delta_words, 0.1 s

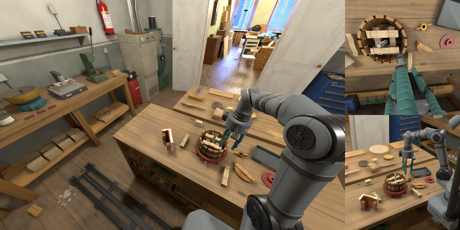R 301 538 376, 0 100 0, 98 0 21, 56. Base. Camera 761, 0 66 75, 100 0 0

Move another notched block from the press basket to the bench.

R left 7 down 1 away 54 cw 4 B500500500
